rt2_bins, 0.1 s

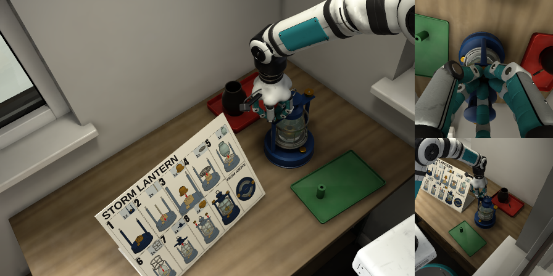R 600 90 228, 2 -7 -100, 75 -66 6, 15, tips 0 -15 146, 13 -5 146, 9 12 147, -11 12 148, -15 -3 147. Base. Camera 8 520 1065, 58 -22 -78, -49 -86 -12

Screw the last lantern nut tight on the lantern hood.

0 128 128 128 129 127 88 232 128 128 128 128 128 128 128 128 128 128 128 128 128 128 128 128 128 128
